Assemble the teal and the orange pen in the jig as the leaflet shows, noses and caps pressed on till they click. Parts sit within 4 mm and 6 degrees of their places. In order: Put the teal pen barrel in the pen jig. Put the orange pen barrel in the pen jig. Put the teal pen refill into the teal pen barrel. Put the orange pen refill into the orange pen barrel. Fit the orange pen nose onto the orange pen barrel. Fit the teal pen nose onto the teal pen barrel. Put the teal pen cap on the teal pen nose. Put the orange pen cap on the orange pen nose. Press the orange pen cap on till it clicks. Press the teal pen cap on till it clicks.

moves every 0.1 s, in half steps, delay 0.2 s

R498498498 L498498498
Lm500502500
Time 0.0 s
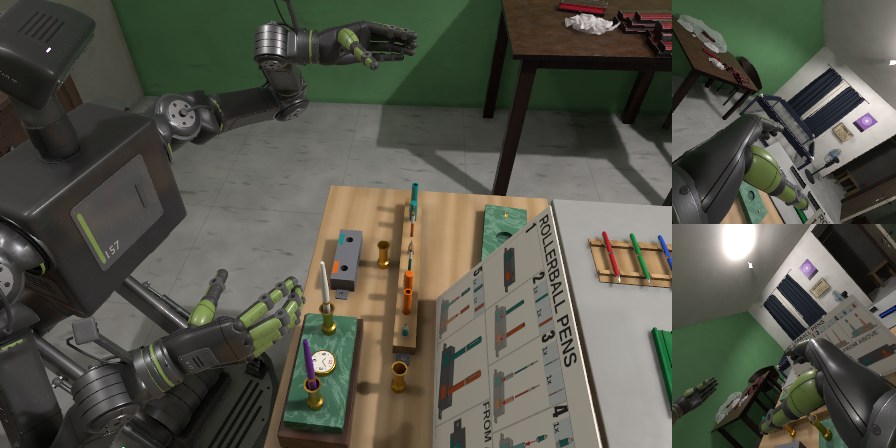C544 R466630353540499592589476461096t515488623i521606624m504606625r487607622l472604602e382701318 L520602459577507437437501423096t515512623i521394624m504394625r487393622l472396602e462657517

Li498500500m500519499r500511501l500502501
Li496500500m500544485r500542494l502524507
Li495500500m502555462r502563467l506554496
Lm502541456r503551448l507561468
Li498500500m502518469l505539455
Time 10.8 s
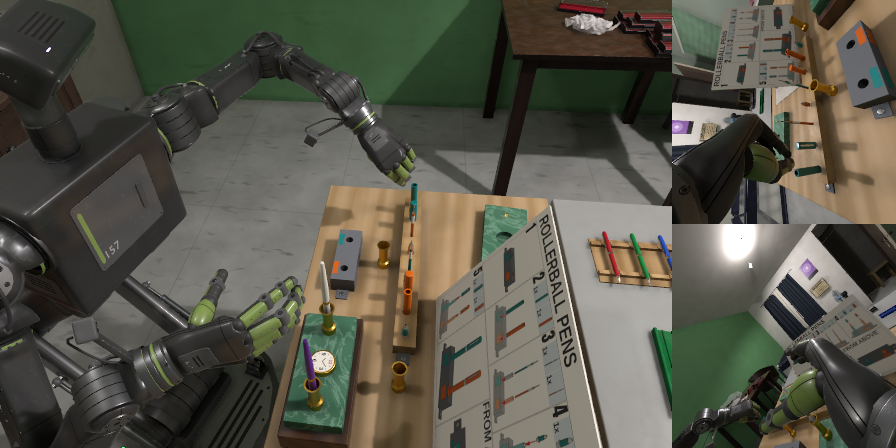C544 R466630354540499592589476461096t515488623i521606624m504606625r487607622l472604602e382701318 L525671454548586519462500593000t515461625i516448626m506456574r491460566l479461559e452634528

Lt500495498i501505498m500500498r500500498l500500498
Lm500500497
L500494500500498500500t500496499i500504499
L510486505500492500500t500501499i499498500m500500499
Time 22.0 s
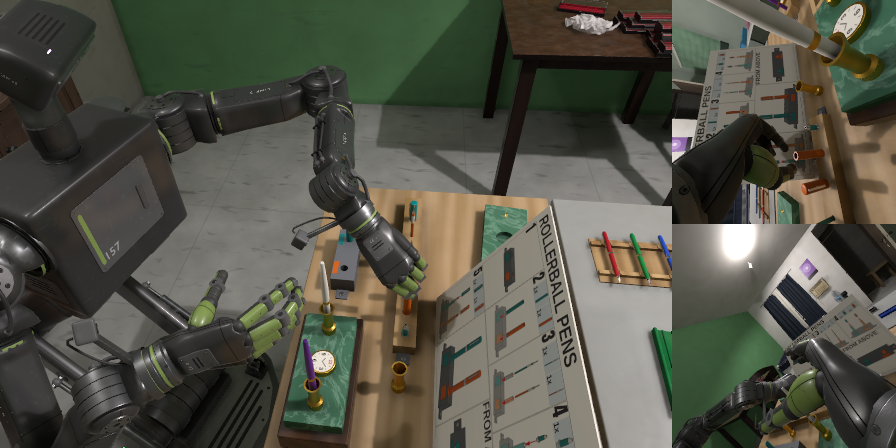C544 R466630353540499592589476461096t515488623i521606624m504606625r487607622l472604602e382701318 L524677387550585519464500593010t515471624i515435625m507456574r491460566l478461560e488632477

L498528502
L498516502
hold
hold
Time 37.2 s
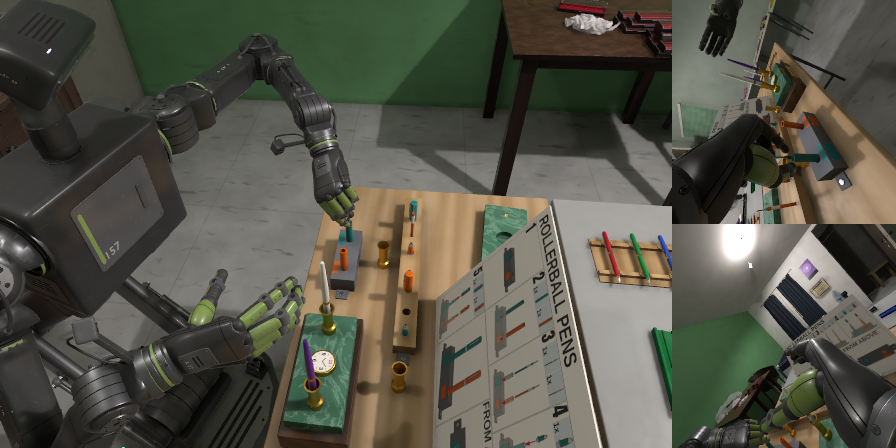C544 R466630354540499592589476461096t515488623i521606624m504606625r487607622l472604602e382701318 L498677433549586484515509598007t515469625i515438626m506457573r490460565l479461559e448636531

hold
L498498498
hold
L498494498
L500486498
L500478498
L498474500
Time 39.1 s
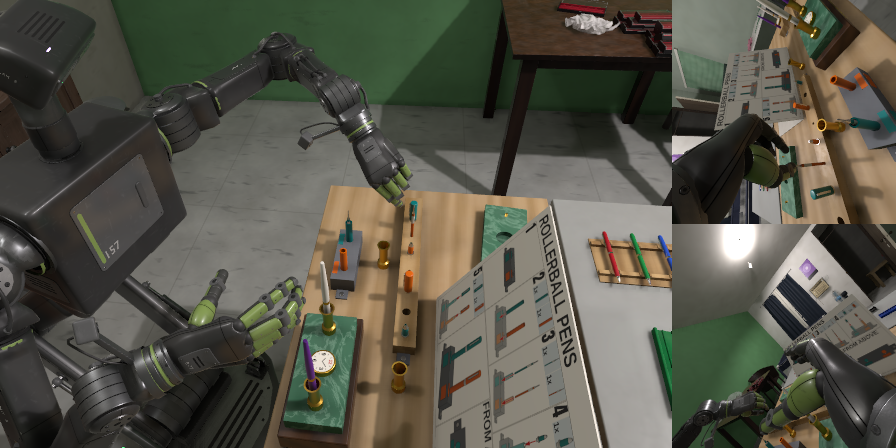C544 R466630353540499592589476461096t515488623i521606624m504606625r487607622l472604602e382701318 L526667435550586510476502597006t515469625i515438626m506457574r490460566l478461559e463632520

L516506499504484498500
hold
L498498500
hold
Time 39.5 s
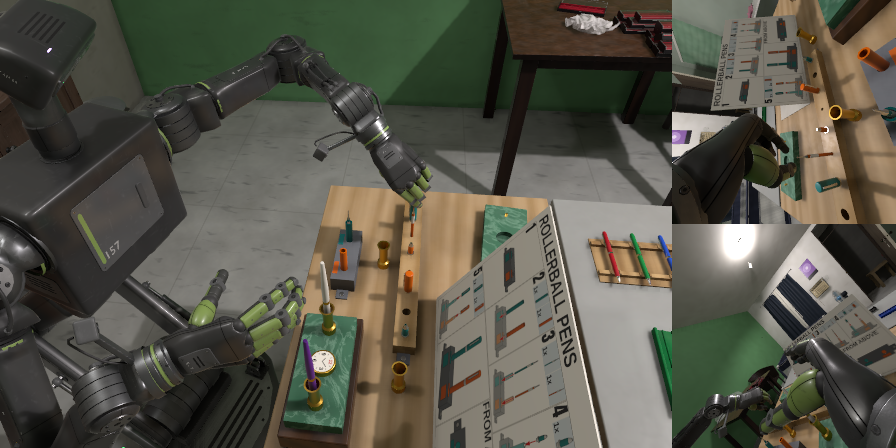C544 R466630353540499592589476461096t515488623i521606624m504606625r487607622l472604602e382701318 L532669436548586519465499593006t515469625i515438626m506457574r490460566l478461559e467632516

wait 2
L498506500
L498518500
L498534500
L498542500
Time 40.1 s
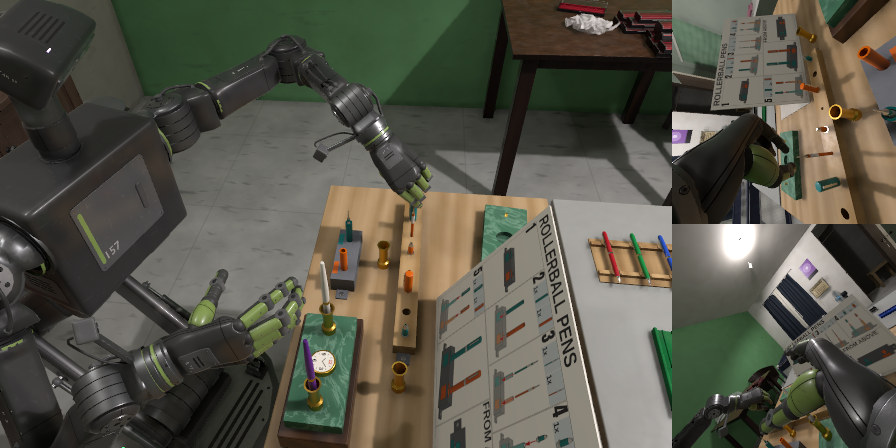C544 R466630353540499592589476461096t515488623i521606624m504606625r487607622l472604602e382701318 L532670436548586519465500594006t515469625i515438626m506457574r490460566l478461559e466632517

L498536500498500500500
L498524500
L498510498
L498502498
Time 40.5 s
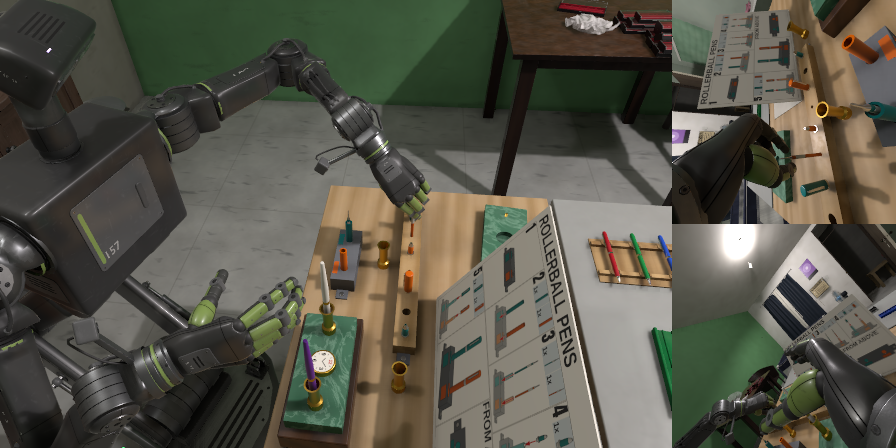C544 R466630353540499592589476461096t515488623i521606624m504606625r487607622l472604602e382701318 L532678436548586518465500594006t515469625i515438626m506457574r490460566l478461559e466635517

hold
Lt500494500i501507500
hold
Lt500494499i501508499
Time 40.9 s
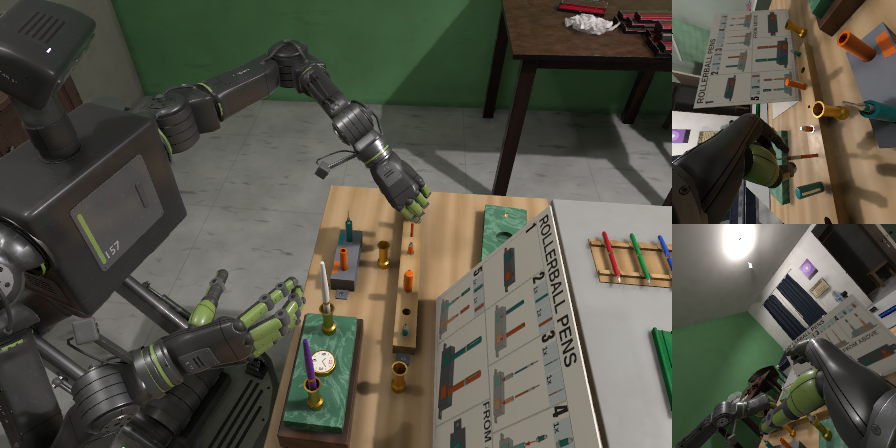C544 R466630353540499592589476461096t515488623i521606624m504606625r487607622l472604602e382701318 L532679436548586518465500594005t515468625i516439626m506457574r490460566l478461559e466635517

Lt500494500i501507499
Lt500497500i501504500
Lt500496498i500505498m500500499r500500499l500500499
Li500505498m500500497r500500498l500500498
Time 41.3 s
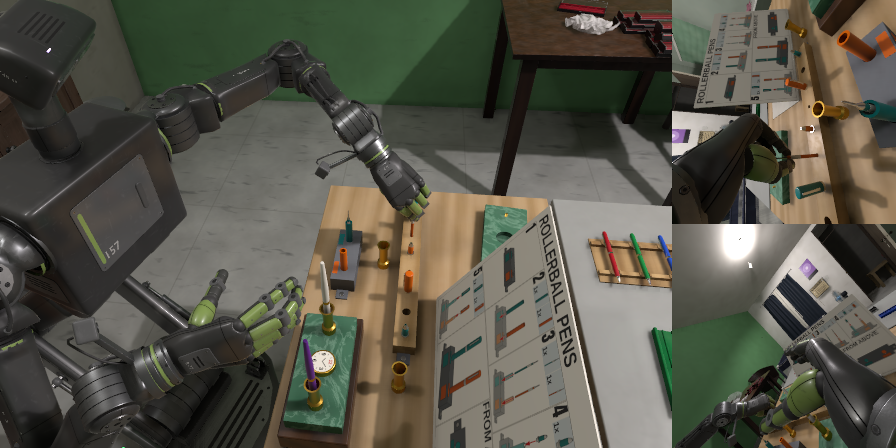C544 R466630353540499592589476461096t515488623i521606624m504606625r487607622l472604602e382701318 L532679436548586518465500594000t515463625i516445627m506457574r490460566l478461559e466635517

Lt501493498i501507498r500500497
Li501504499m500500497r500500497l501500498
hold
hold
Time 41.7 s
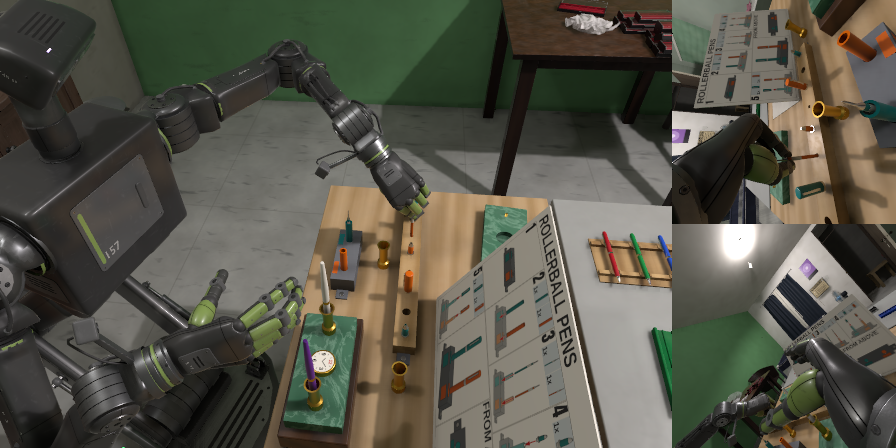C544 R466630353540499592589476461096t515488623i521606624m504606625r487607622l472604602e382701318 L532679436548586518465500594000t515465625i517448626m506457571r490460563l478461557e466635517

L498488500
L498478500
L498468500
L496462498502498500500
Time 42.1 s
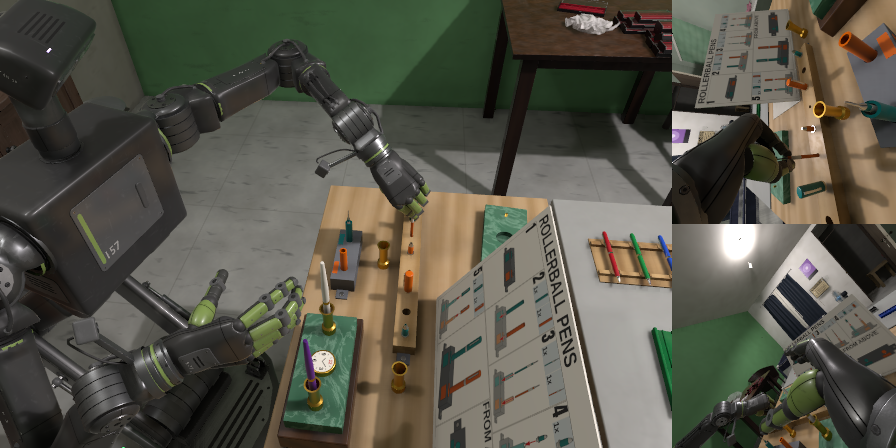C544 R466630353540499592589476461096t515488623i521606624m504606625r487607622l472604602e382701318 L532677436548586518465500594000t515464625i517447626m506457570r490460562l479461557e466634517

L487452491500490500500
L471446482500484500500
L454438469500476498500e520472477
L441438460498472498500
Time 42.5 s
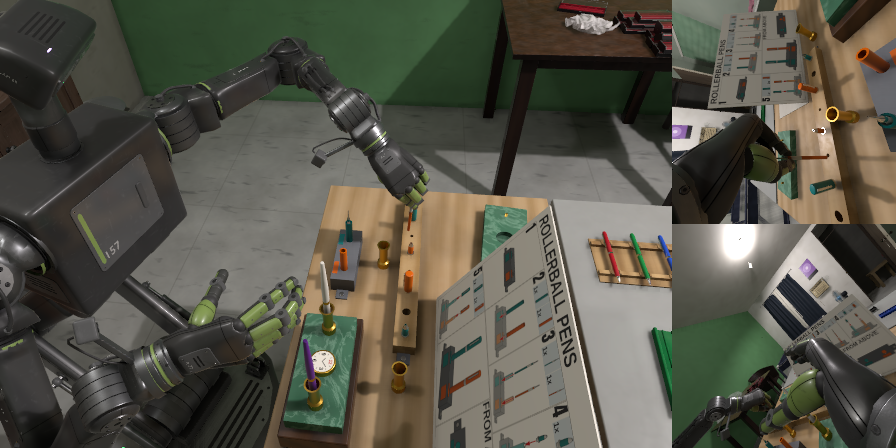C544 R466630354540499592589476461096t515488623i521606624m504606625r487607622l472604602e382701318 L529668435547586521459500591000t515463625i517447626m506457570r490460562l479461557e468632516

L431444455498472498500
L425454450500472498500
L424464448500470498500
L422476448498470500500
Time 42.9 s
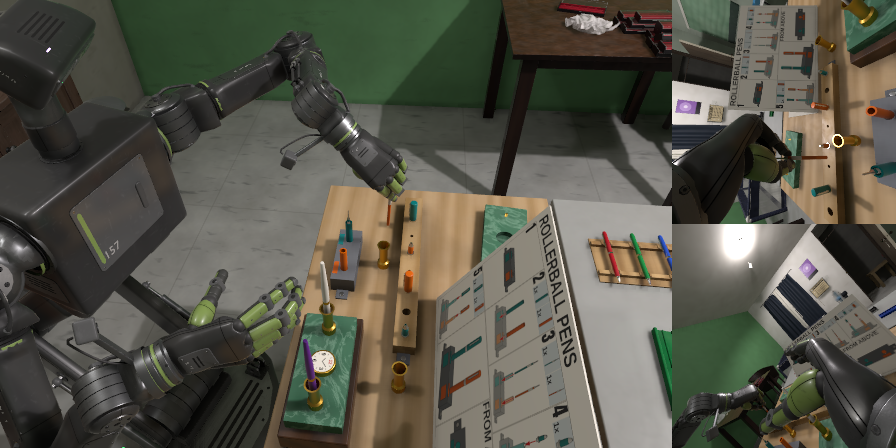C544 R466630353540499592589476461096t515488623i521606624m504606625r487607622l472604602e382701318 L515656425543585529441502581000t515463625i517447626m506457570r490460562l479461557e475625506

L423486450498472500500e535456410
L431494455500476500500
L450500468500482498500
L469504482498488500500e507480458
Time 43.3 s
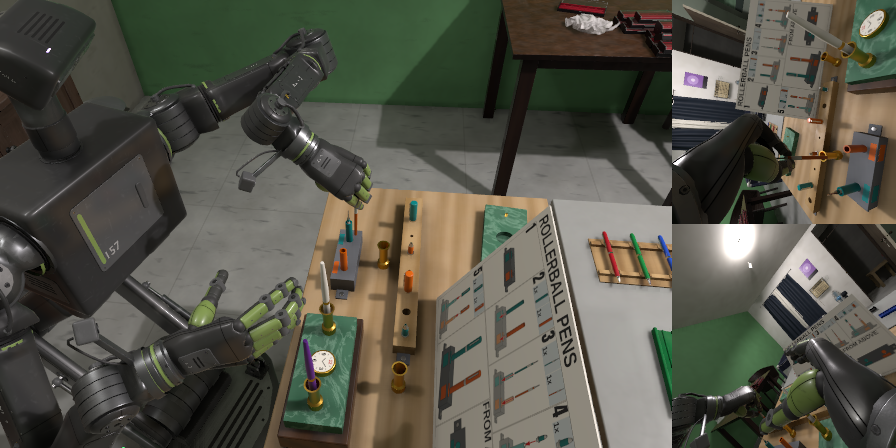C544 R466630353540499592589476461096t515488623i521606624m504606625r487607622l472604602e382701318 L499653414537586536426504567000t515463625i517447626m506457570r490460562l479461557e483616487

L486504495
hold
hold
hold
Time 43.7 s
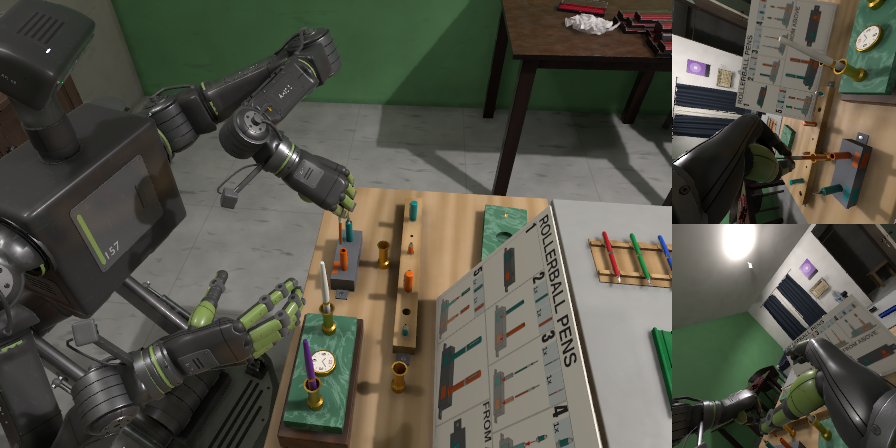C544 R466630353540499592589476461096t515488623i521606624m504606625r487607622l472604602e382701318 L495654412535586538422504563000t515463625i517447626m506457570r490460562l479461557e484614482

hold
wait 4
L498504500498500498500
L498512500496500498500
L496516500496500498500
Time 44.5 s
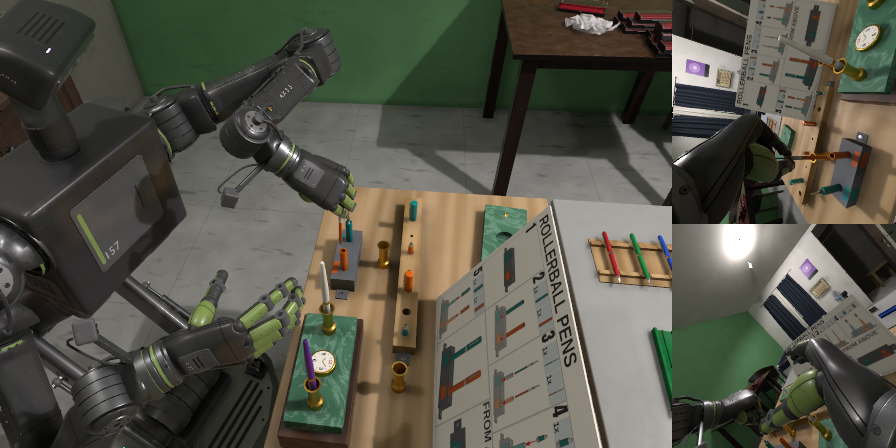C544 R466630353540499592589476461096t515488623i521606624m504606625r487607622l472604602e382701318 L495654412535586537422504563000t515463625i517447626m506457570r490460562l479461557e484614482

L496516502496500496500
L500512504
L504510504
L502512502
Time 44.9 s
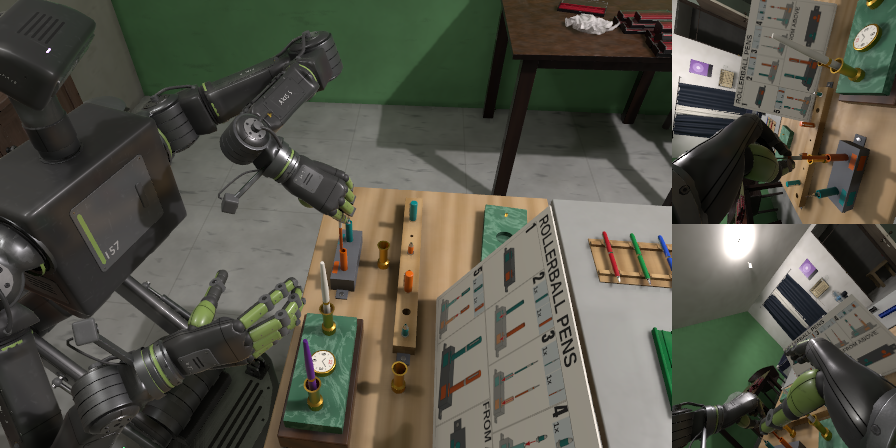C544 R466630353540499592589476461096t515488623i521606624m504606625r487607622l472604602e382701318 L495658412537586535423508563000t515463625i517447626m506457570r490460562l479461557e484616483

L498516502
L496526502
L496536500
L496548500
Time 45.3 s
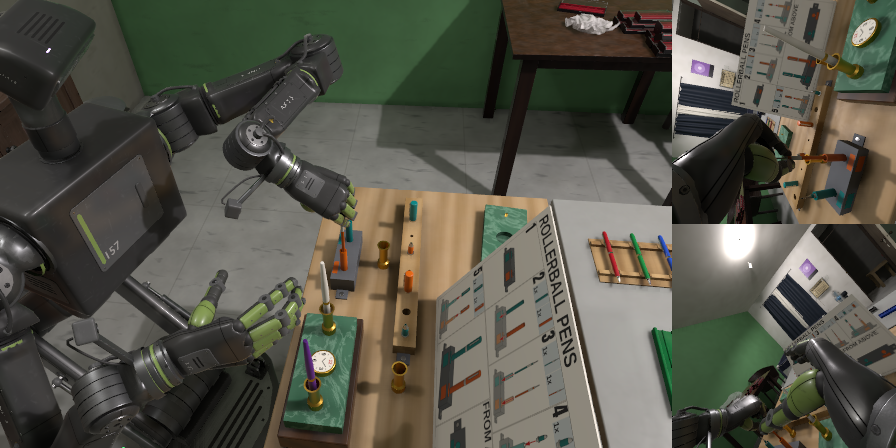C544 R466630353540499592589476461096t515488623i521606624m504606625r487607622l472604602e382701318 L495661412537586535423508563000t515463625i517447626m506457570r490460562l479461557e485619483

L498554500
L498546502e504520496
L498534502e502512498
L498522500
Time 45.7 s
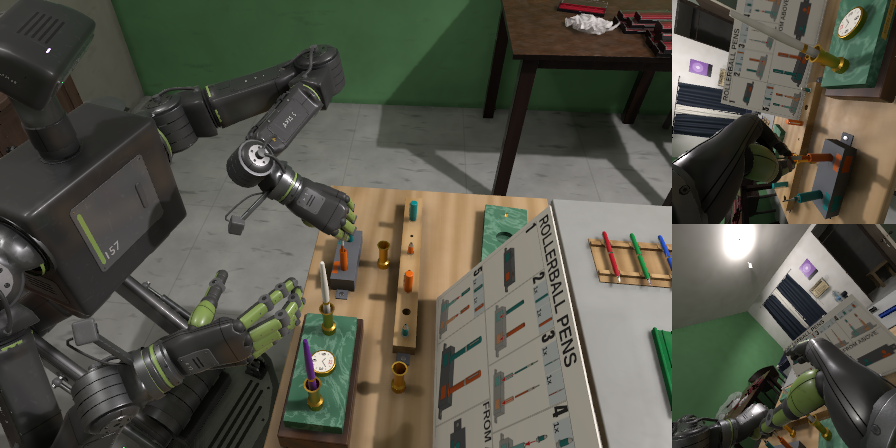C544 R466630353540499592589476461096t515488623i521606624m504606625r487607622l472604602e382701318 L495672412537586535422508563000t515463625i517447626m506457570r490460562l479461557e486624482

L498514500t501494499i500504499m500500499l500500499
L498506500t500498500i500501500l500500499
L498504502t500501500i500499500m500500501l500500501
L498500502t500503499i500497500m500500501l500500501
